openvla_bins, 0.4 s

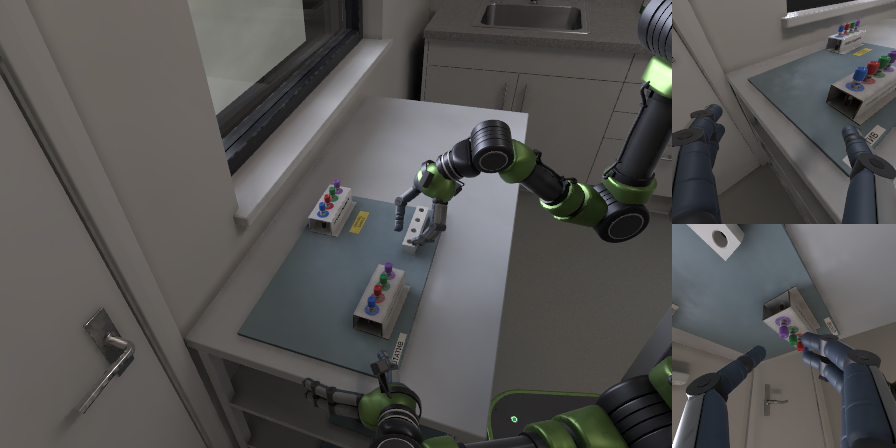R 154 17 936, -40 87 30, 62 49 -62, 39, tips 0 -29 145, 12 27 147, -12 28 146. L 22 257 772, -50 -17 85, 86 -24 45, 126, tips 0 75 145, 12 -74 147, -12 -74 147. Base. Camera 778, -5 -76 -65

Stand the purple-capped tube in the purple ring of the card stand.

147 103 124 128 128 128 79 128 128 128 128 128 128 128 128 128 128 128 128 128 128 128 255 128 128 128 128 128 128 128 128 128 128 128 128
